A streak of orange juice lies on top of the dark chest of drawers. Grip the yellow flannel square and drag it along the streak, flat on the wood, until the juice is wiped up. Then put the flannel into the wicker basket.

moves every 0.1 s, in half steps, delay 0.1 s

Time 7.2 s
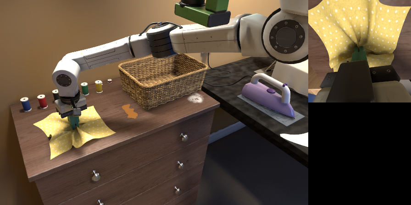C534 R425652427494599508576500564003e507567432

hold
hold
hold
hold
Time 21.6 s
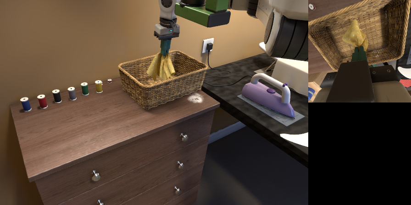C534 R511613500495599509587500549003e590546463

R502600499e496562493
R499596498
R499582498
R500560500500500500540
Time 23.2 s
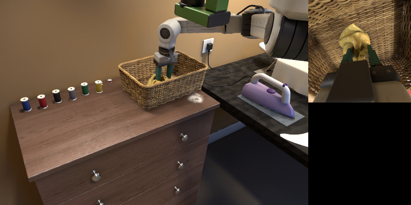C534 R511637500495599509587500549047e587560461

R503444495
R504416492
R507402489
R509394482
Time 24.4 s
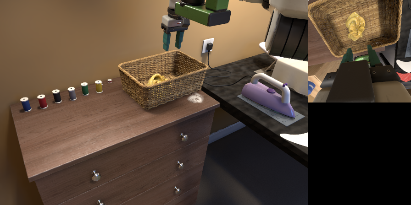C534 R518595487495599509587500549047e601537461

hold
hold
hold
hold
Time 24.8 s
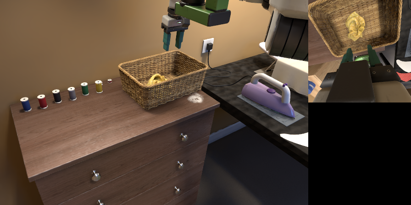C534 R518595487495599509587500549047e601537461

hold
hold
hold
hold
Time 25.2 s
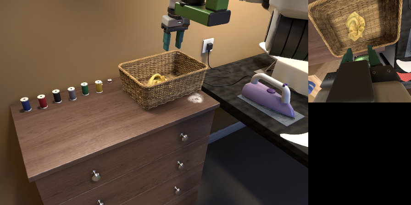C534 R518595487495599509587500549047e601537461

hold
hold
hold
hold
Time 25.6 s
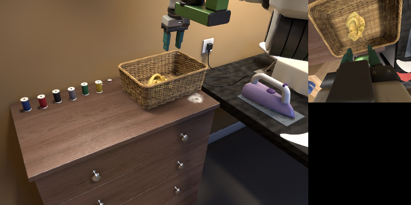C534 R518595487495599509587500549047e601537461

hold
hold
hold
hold
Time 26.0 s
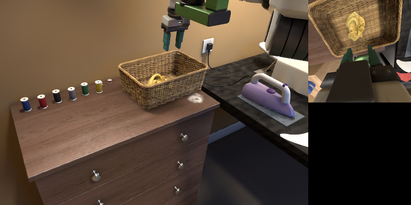C534 R518595487495599509587500549047e601537461

hold
hold
hold
hold
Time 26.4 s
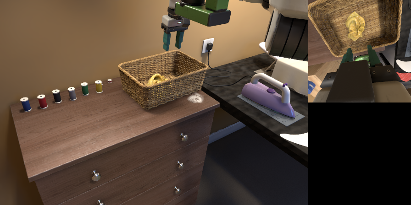C534 R518595487495599509587500549047e601537461

done
